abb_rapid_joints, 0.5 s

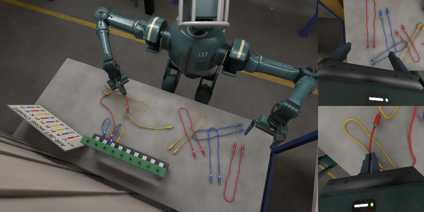R joints 84 98 -98 133 -91 61 -23, 316 -323 870, 18 28 -94, 83 -56 -1, 4. L joints 107 95 -84 119 -86 90 13, 376 427 1037, 35 -5 -93, -19 -98 -1, 110. Torso joints 350. Base. Camera 744 116 1935, -36 -18 -91, -37 93 -3
T_ROB_R: MoveAbsJ [84.0,97.8,-97.9,132.9,-90.9,61.0,-23.0], vmax, fine, tool0;
T_ROB_R: g_MoveTo 4.4;
T_ROB_L: MoveAbsJ [106.8,95.4,-84.2,118.9,-85.9,90.2,13.3], vmax, fine, tool0;
T_ROB_L: g_MoveTo 110.0;
Set_torso [350.0];
Set_base [0.0,0.0,0.0];

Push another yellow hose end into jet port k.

T_ROB_R: MoveAbsJ [80.9,93.1,-96.0,128.9,-84.5,70.8,-62.8], vmax, fine, tool0;
T_ROB_R: g_MoveTo 0.0;
Set_base [0.1,0.0,0.0];
